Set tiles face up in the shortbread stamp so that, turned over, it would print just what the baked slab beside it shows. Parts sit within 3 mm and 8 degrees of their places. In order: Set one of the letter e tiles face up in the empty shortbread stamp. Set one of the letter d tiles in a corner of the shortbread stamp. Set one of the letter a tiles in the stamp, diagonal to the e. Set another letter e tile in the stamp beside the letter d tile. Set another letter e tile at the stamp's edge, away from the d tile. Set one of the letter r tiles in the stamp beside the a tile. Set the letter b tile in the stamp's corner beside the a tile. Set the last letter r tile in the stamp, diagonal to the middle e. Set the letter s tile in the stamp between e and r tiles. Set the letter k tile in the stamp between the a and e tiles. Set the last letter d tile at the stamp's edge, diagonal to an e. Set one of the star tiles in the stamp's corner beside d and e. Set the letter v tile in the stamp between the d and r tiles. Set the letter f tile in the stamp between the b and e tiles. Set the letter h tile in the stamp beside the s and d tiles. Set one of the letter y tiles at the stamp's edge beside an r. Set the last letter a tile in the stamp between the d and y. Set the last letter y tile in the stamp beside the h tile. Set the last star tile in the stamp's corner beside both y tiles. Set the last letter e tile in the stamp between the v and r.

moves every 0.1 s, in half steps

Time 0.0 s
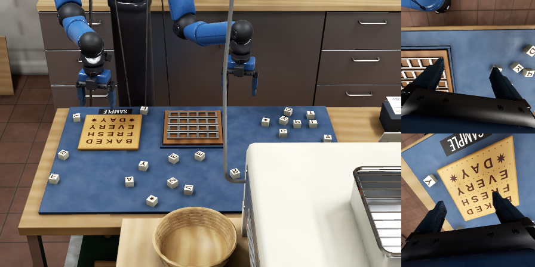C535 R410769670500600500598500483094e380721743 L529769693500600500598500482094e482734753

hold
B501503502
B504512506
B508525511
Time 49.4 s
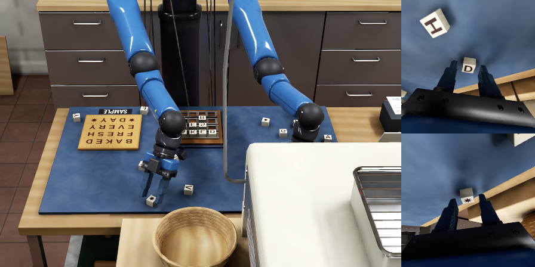C535 R460788575472585455585500448044e450735677 L563789592479595477575500434044e552741681

R500506500
L500500500
hold
R500498503500500500460 L502500501501500498460
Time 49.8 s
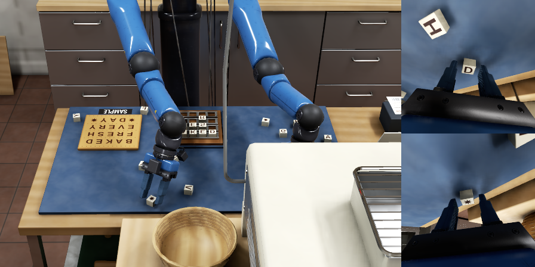C535 R460789575473585454585500448044e450734677 L563790591479595477575500434044e552741682

R500498503500500500460 L502498501501500498460
R500500500500500500460 L500498500500500500460
hold
L500500500500500500469
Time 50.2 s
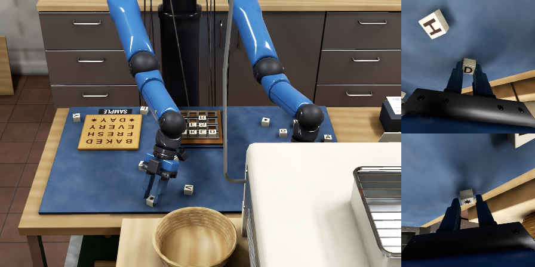C535 R460789575473585454585500448025e450734677 L563790591480595477575500434023e552741681

R499500502500500500468
hold
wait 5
R502498501 L499498502
R502490501e501488498 L499490502e500494500
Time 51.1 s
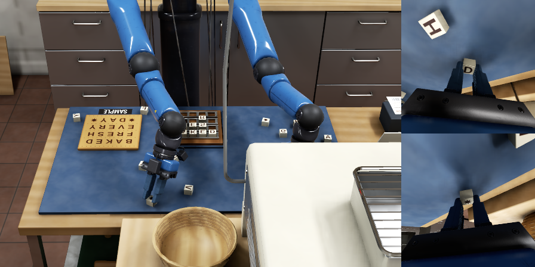C535 R460789575473585454585500448023e450735677 L563790591480595477575500434023e552741681

R500476500e501474498 L500476500e500480500
R500464500e501464498 L500464500e500466500
R499456502e500460500 L499456502e500460500
R499448502e500458500 L499448502e500458500
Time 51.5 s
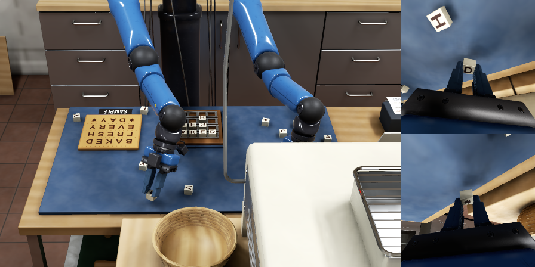C535 R460782575472585455585500448023e450728677 L563783591480595477575500434023e552735681

R499448502e500460500 L500448500e500458500
R500454500e500460500 L500454500e500458500
R500458500e500458500 L500458500e500460500
R500462500e500458500 L500462500e500462500
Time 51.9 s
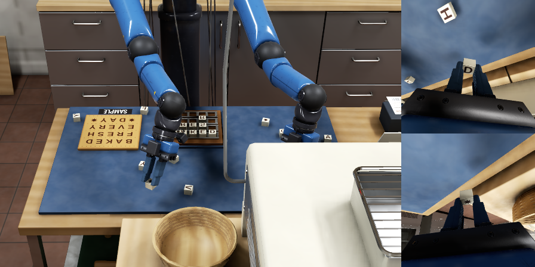C535 R460771575472585455585500448023e450719677 L563772591480595477575500434023e552725681

R499460502e500462500 L500462500e500462500
R500460503e500462500 L499462502e500462500
R500460503e500458500 L499460502e502460501
R499458502e500456500 L499454502e500458500
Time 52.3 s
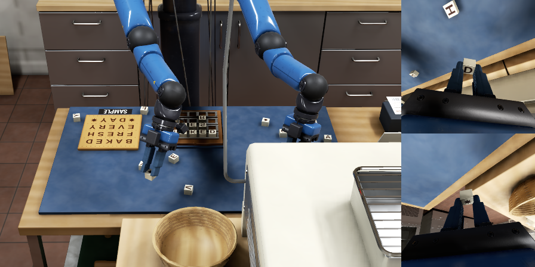C535 R460763575472585455585500448023e450710677 L563764591480595477575500434023e552716681

R500456500e500456500 L502454501e500458500
R500458500e500458500 L502458501e500460500
R500460500e500458500 L500462500e500460500
R499460502e500458500 L500460500e500460500
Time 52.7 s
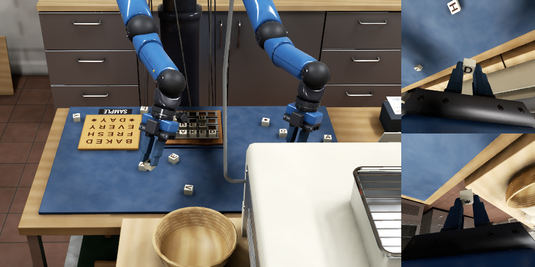C535 R460753575472585455585500448023e450701677 L563754591480595477575500434023e552707681

R499458502e500458500 L500458500e500460500
R499458502e500458500 L499458502e500460500
R502460501e500456500 L499460502e500460500
R502468501e501456498 L500468500e500460500
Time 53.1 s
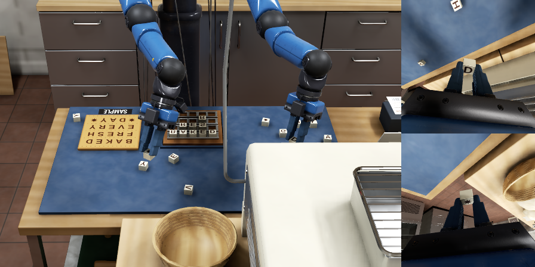C535 R460746575472585455585500448023e450692677 L563746591480595477575500434023e552698681

R500478500e501466498 L500478500e500470500
R500488500e500484500 Le500488500
hold
hold
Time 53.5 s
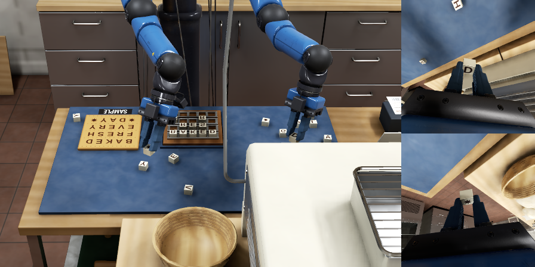C535 R460742575472585455585500448023e450687677 L563743592480595477575500434023e552694681

L500496500
R499498502
hold
R499500504500498500500 L493500510500498500500
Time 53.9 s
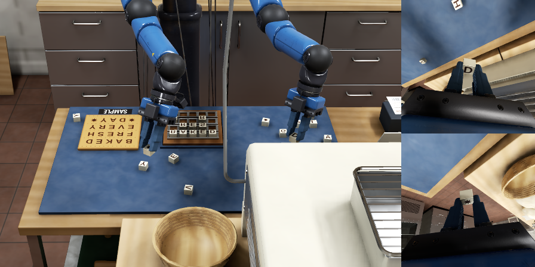C535 R460742575472585455585500448023e450688677 L563743591480595477575500434023e552694681

R499504512502494501500 L485504519500496500500
R497512522500488500500 L469512537500492500500
R496518534500480500500 L452516554500488500500
R494524544500476500500 L437520573500484500500
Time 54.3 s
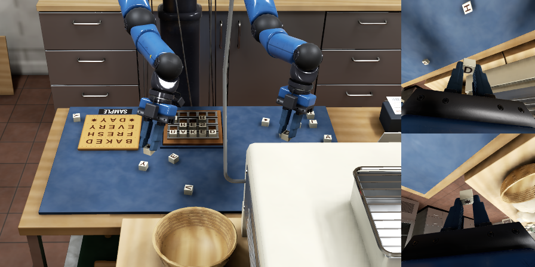C535 R460745579477585453590500456023e447700683 L557745599482595476579500439023e548707689

R495526550500472500500 L429522585500482500500
R496530555500470500500 L425526589502482501500
R497530554500470500500 L425528589502482501500
R495532553500470500500 L427530588502480501500
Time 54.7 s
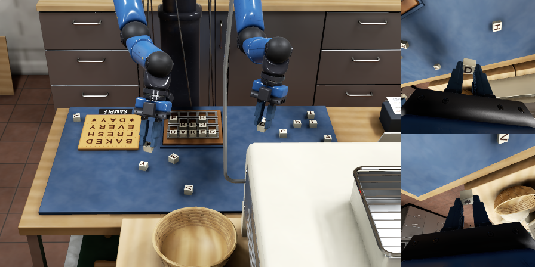C535 R459751591488585449597500477023e441717695 L540750617485595473587500451023e538726706

R496532551500470500500 L426532585502480501500
R497534554500470500500 L425532587502480501500
R497536554500470500500 L424532588500482500500
R497536554500470500500 L427532588500482500500
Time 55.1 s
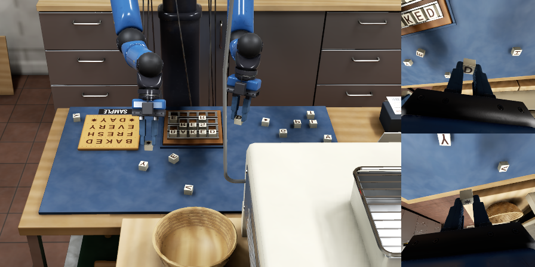C535 R458759602500585447600500500023e436729708 L524758636489595471593500464023e529737725

R497536554500470500500 L428532586500482500500
R497538554500470500500 L428534586502482501500
R497540554500470500500 L427534588500480503500
R496542555500470500500 L427534588499480502500
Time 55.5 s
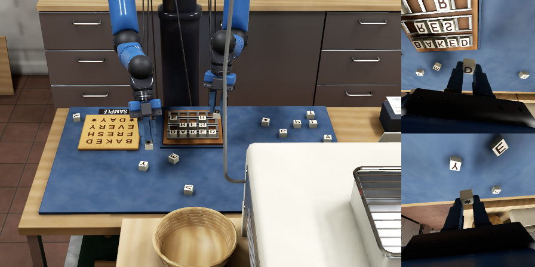C535 R457767614512585448597500523023e431736720 L507765655493595470598500479023e526742744

R496540555500472500500 L427536588500482500500
R497536549500474500500 L428536586502482501500
R496534544500476500500 L428536586502482501500
R497526532501482498500 L433534578502482501500
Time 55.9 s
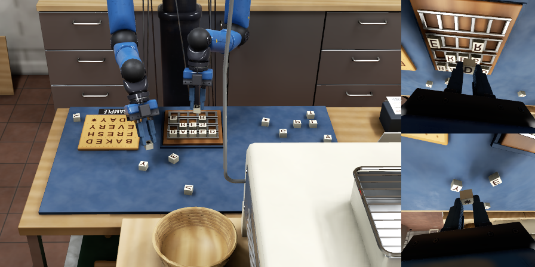C535 R456775624521585451591501541023e427740731 L493772672498595469600500491023e529744758

R499516519501488498500 L440530568502484501500
R499506509 L456522550500490503500
L474514531500494503500
R500500500 L488508514
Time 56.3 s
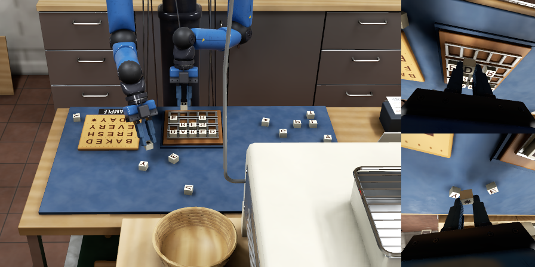C535 R456778628526585453588500547023e426741733 L481778685500595469600500502023e532744762

L497502505
hold
hold
L500516500
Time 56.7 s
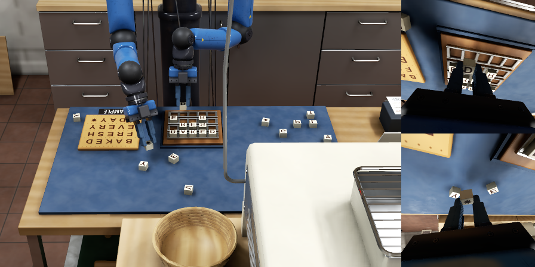C535 R456778628525585453588500547023e426741733 L481779686500595469600501502023e532744762

L500530500
L502528501
L502522501
L500516500
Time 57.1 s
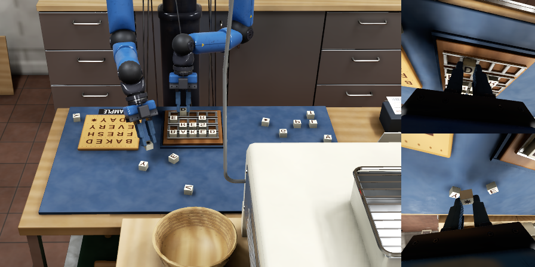C535 R456778628525585453588500547023e426741733 L481785686500595469600501502023e533743763

L500512500501500498510
L500506500501500498509
hold
L499500502
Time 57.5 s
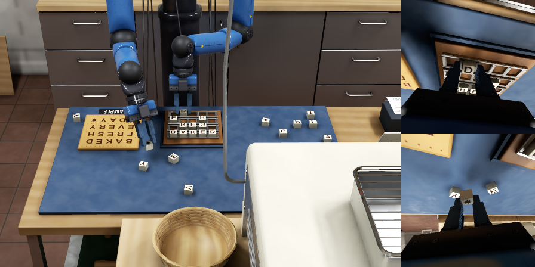C535 R456778628525585453588500547023e426741733 L481786686501595470600500502033e533743763

L499498502
R501500506499496502500 L500482500
R504498512499492502500 L500466497
R504498525500484500500 L502466490497500500500
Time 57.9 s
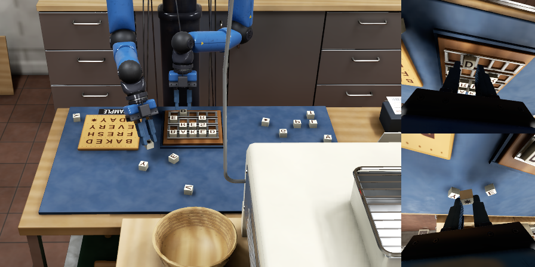C535 R456778630527585454586501551023e426741734 L481781686500595469600500502032e532744762

R504496537500476500500 L506472475497502500512
R504496547498470499500 L511484449496504499500
R505496552500464497500 L517494424493506500500
R507496556500462497500 L523500401493510500500
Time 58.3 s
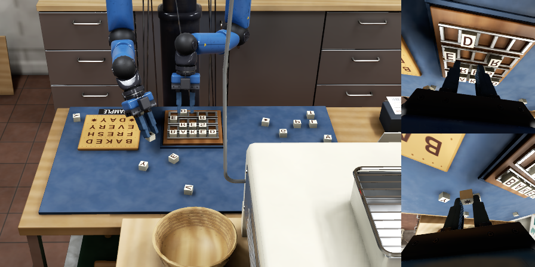C535 R457777641538584461571500570023e424742740 L484778673499594466600500498040e528744758

R510496558498460499500 L524498385493510500500
R514498564500462500500 L521498378490510500500
R519500567501462498500 L516500375490510500500
R527500573501462498500 L511500369489508502500
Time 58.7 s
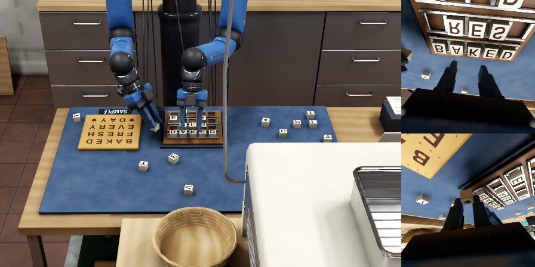C535 R460776655548584474548500588023e422743747 L489779646496592460600500490044e522742743

R531500575500464500500 L505500364487508501500
R533500574502464501500 L500500364487506501500
R533502574502464501500 L496502363489506502500
R531502571502466501500 L493504366492506501500
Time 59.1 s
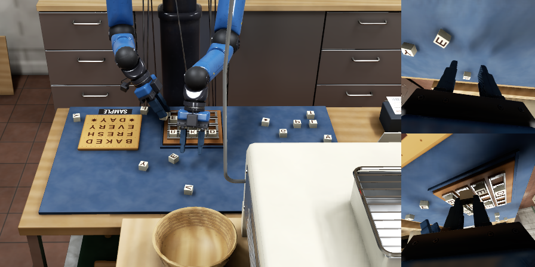C535 R467777672553584488522500598023e422744755 L489779615493588453599500485044e517735722

R529504567502468501500 L493506371492504501500
R528504561502470501500 L491506384492502501500
R525504554502474501500 L490506403492502501500
R517502539500482500500 L492504431
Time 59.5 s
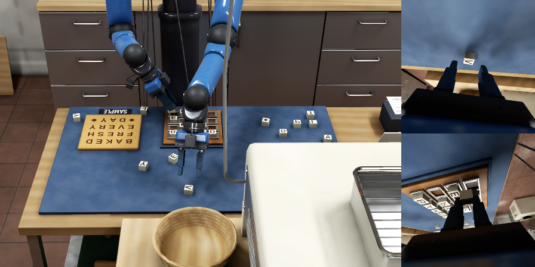C535 R473778684553585499502500600023e420744760 L488781592492586449599500484044e513720700

R510500524500488500500 L495502458496500502500
R505500513 L497500481497500500500
hold
hold
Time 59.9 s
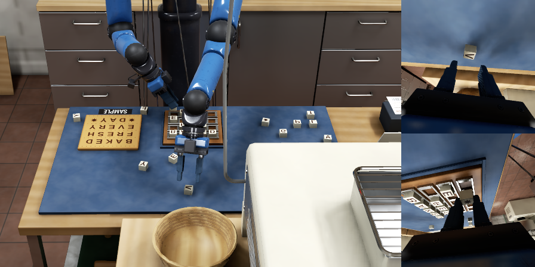C535 R474778687553585501498500600023e420744761 L488781588491585448599500484044e512714694

hold
hold
hold
R500514500 L498516499
R500528500 L498530499
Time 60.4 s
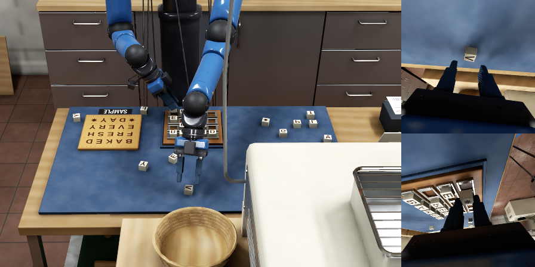C535 R474780686553585501498500600023e420743761 L487784588491585448599500484044e512713693

R500528500 L499530502
R500522500 L499522502
R499516502 L500516500
R499514502499500502510 L500510500500500500460
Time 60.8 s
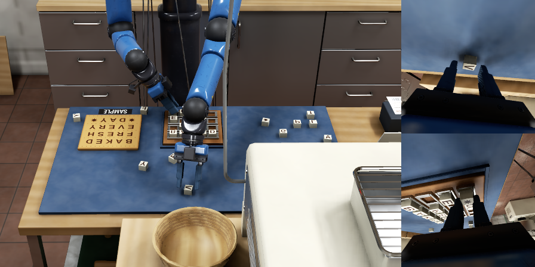C535 R474783686553585501498500600023e420743761 L487788588491585448599500484044e511710691

R497514500499500502509 L500506500500500500460
L500504500500500500460
L500500497
L500500497500500500465
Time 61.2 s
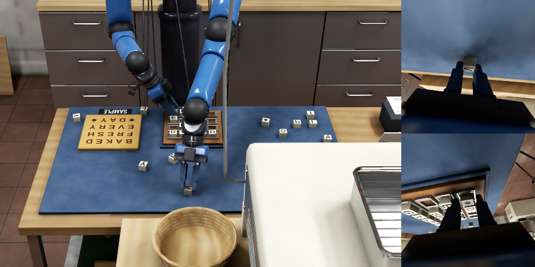C535 R473785686553585501498500600032e420744762 L487789588491585448599500484023e511710690

hold
R502494501 L500496503
R502480501 L500482503
R499468502 L500466503500502500500
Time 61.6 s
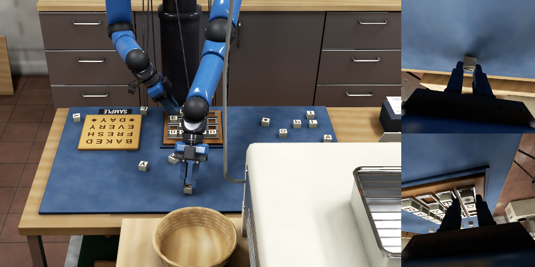C535 R474782686553585501498500600032e420743762 L487786588491585448599500483023e512711692

R491466503501502506500 L498456513500508500500
R480472508501504513500 L497458529500514500500
R463484515500506522500 L494466557500526500500
R446496521501510530500 L492474585500538500500
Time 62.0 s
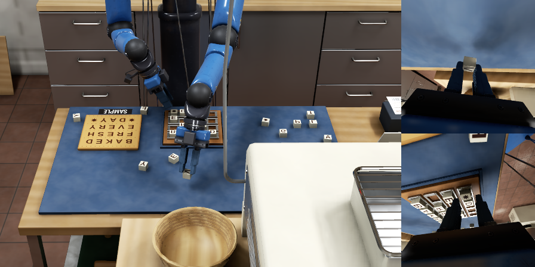C535 R469778688545589499501500600032e419743763 L487779594485585449596500472023e515722702

R430504527504512539500 L489482610500550500500
R421512530504514547500 L488490626500558500500
R422518528504514544500 L489496634500560500500
R431520525504512539500 L489498634502560501500
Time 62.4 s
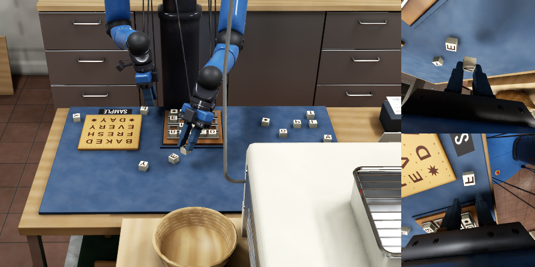C535 R451780694512599499512500599032e417743767 L484776624464585461574499432023e521736722

R449518521504508529500 L487502635502562501500
R469512513503506517500 L488504636502562501500
R485506507501504508500 L490506637500562500500
L491508635500560500500
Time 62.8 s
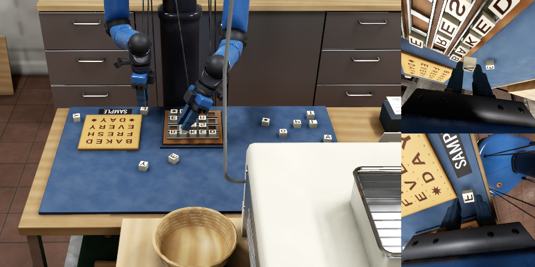C535 R445783697500600500516500599032e416743769 L481776654451585480536499407023e525742740

R500500500 L494508625502556501500
L494508606502550501500
L495508577503536500500
L498506548503522500500
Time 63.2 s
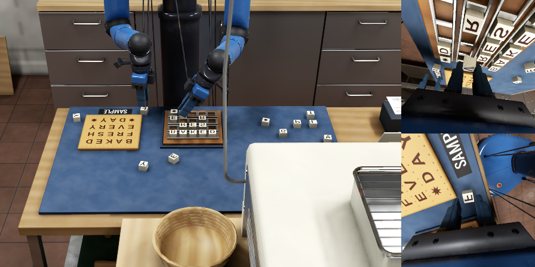C535 R445783697500600500516500599032e416743769 L480777674447585497505500400023e528743752

L498502523
L500502507500504500500
hold
hold
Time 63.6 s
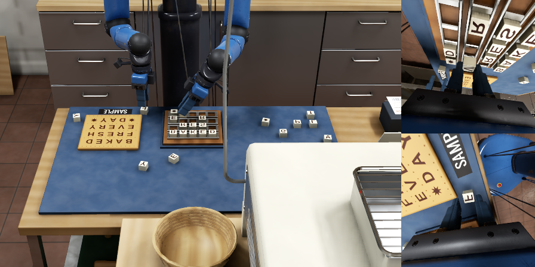C535 R445783696500600500516500599032e416743769 L480778676447585499502500400023e528743753

R502516501 L500514500
R502530501502498501500 L501530498
R502530501 L501530498
R501522498 L500522500
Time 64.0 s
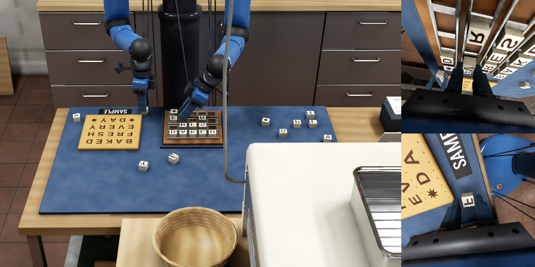C535 R445788697499600501515500599032e416743769 L480783676447585499502500400023e528743754

R500516500 L500516500
R500512500498500499468 L500512500500500500510
L500506500500500500509
hold
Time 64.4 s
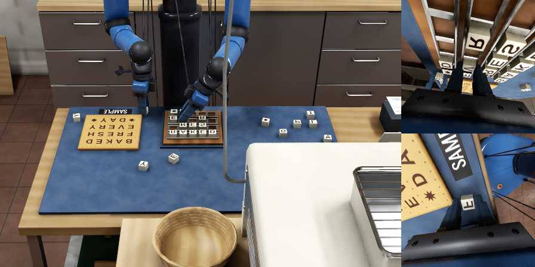C535 R445790697500600500515500599032e416742770 L480785676447585499502500400023e528743754

hold
hold
hold
R500496500 L500496500
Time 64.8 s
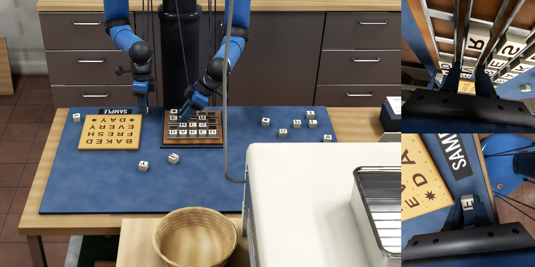C535 R445790696500600500515500599023e416742770 L480785676447585499502500400032e528744754

R500482500 L500482500
R500466500 L501466498
R500458500 L509464494501496498500
R500458500502502501500 L520472485501490496512
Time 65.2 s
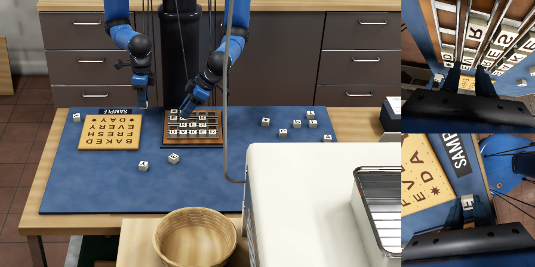C535 R445783696500600500515500599023e416743769 L481779675448585498504500400032e528743753

R502468497502510501500 L539484469500480493500
R509480491500524500500 L556496454501472488500
R516488484500544500500 L572500443502466487500
R522492476500564500500 L582500435503462485500
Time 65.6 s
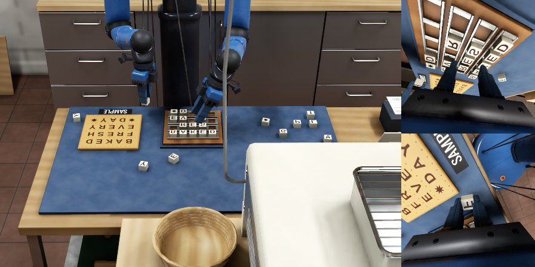C535 R447779695500600500534500594023e418743765 L492778666455589490523500403044e528743750

R526496469500582500500 L586500433506460485500
R530496465500592500500 L584502432506458485500
R531494463500596500500 L585504435507458483500
R532494464498598499500 L585502435509460484500
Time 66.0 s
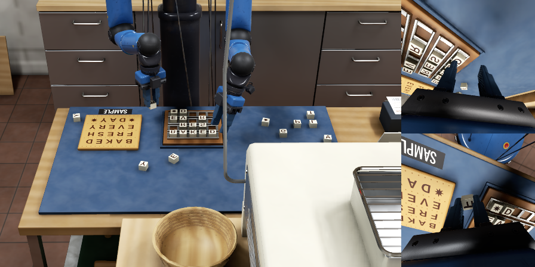C535 R454778686499600500589500545023e421744756 L514778650472594482555501416044e529742740

R531496466498598499500 L585502435509460487500
R531498466500598500500 L585504437509458487500
R531500466500598500500 L584506439510458485500
R532500464500598500500 L584508439511460488500
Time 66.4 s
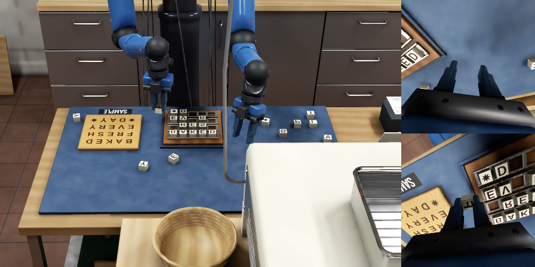C535 R461778679499600501596501473023e426743747 L532779636487598484578500437044e532737726

R531502463498598499500 L584508439512460489500
R530504465498596499500 L584508439514458490500
R531504466500596500500 L581508440513458492500
R531504466500596500500 L580508441515460493500
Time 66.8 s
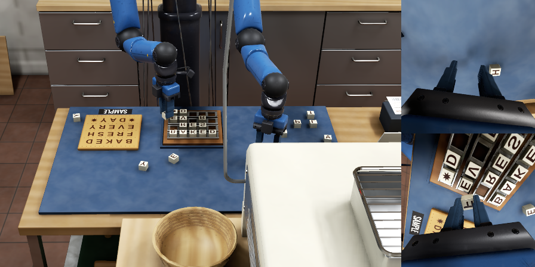C535 R468778671500600501553501415023e431742739 L551782623496600492594501465044e538728709

R529504469500588500500 L572508445513464495500
R524504473498576499500 L562508453511470495500
R515502481497554500500 L543506469508478496500
R510500490500532500500 L526502484504488498500
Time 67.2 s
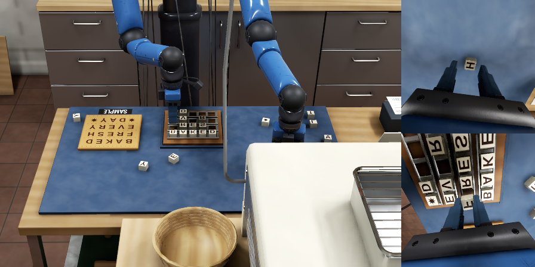C535 R473779666499600500506500400023e434740733 L563783614500600500599500485044e545713692

R504500498500514500500 L509500494503494500500
L500498500500498500500
L499498502
R500500500500500500500
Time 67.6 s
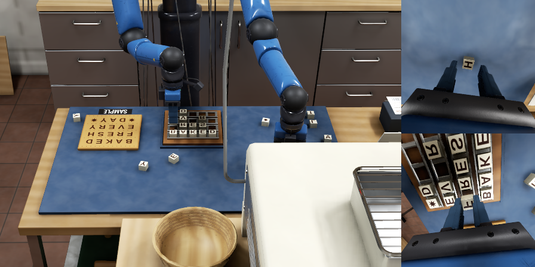C535 R473779665500600500503500400023e435740733 L564783614500600500599500486044e546710691

R500502500 L500502500
R500514500 L500516500
R499528502 L499528502500502500500
R499528502 L499528502
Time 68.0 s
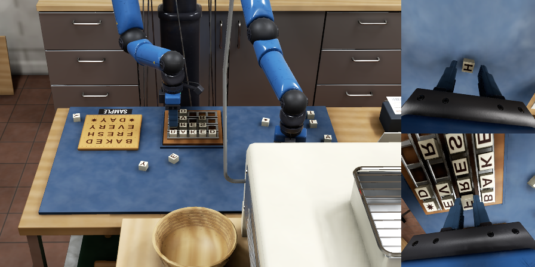C535 R473784665499600500502500400023e434740733 L564788614500600500599500485044e546710690

R499522502 L499522502
R499516502 L500514500
R499512502500500500510 L500510500500500500460
R500506500500500500509 L500506500500500500460
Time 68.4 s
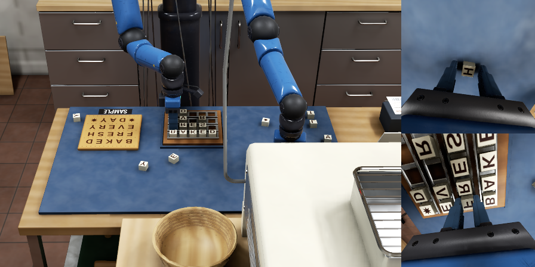C535 R473786666500600500502500400023e434740734 L564791614500600500599500485043e546707688

L500502500500500500460
L500500500500500500465
hold
hold
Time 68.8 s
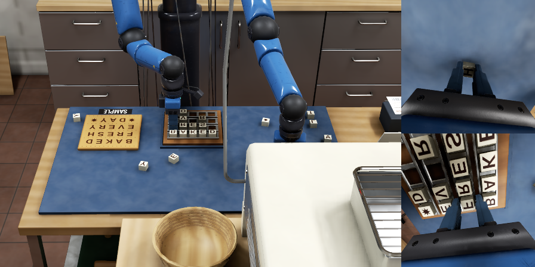C535 R473787665500600500502500400032e434740734 L564791614500600500599500485023e546707688

R499496502 L500496500
R499482502 L500482500
R497466500 L499466502500498500500
R489464502 L491458509500492500500
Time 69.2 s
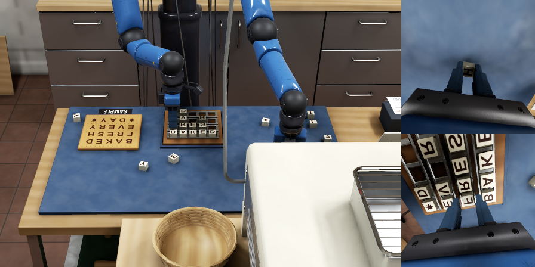C535 R473782666500600500502500400032e434740734 L564786614500600500599500487023e546710690

R474472506500498500512 L481456516500486500500
R448484512500496500500 L465464532500472500500
R424492518500494500500 L450474548500456500500
R404496523500494500500 L435484562502444501500
